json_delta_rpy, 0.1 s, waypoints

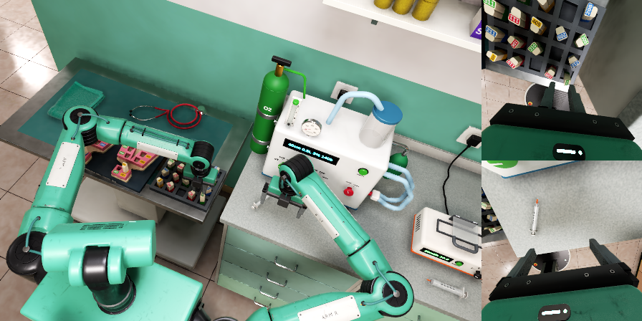R 512 -266 255, 0 0 -100, 0 -100 0, 110. L 545 30 106, -1 1 -100, 14 -99 -1, 27. Camera -79 -243 1248, 57 13 -81, 36 -93 11

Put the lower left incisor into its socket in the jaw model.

{"right": {"position": {"x": 0.3, "y": 1.1, "z": 1.4}, "rotation": {"roll": 0.0, "pitch": -0.1, "yaw": 0.0}}, "left": {"position": {"x": -0.1, "y": -10.9, "z": -8.0}, "rotation": {"roll": -0.5, "pitch": 0.0, "yaw": 0.8}}}
